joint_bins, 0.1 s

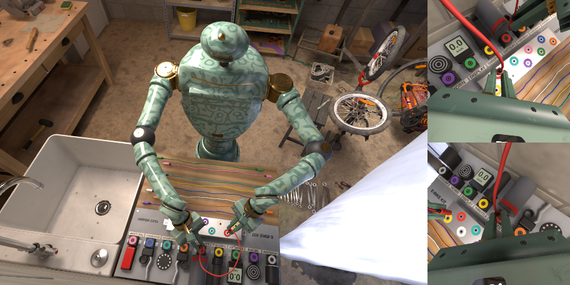R joints 89 11 -86 52 103 -58 4, 693 -5 103, 39 46 -80, 77 -64 1, 11. L joints 84 37 -81 88 95 -62 17, 619 109 105, 39 -46 -80, -76 -65 0, 11. Torso joints 319. Base. Camera 823 40 997, -55 -5 -83, -13 99 3

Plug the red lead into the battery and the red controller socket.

126 127 128 126 127 129 126 0 125 129 128 128 124 132 127 0 128 128 128 128
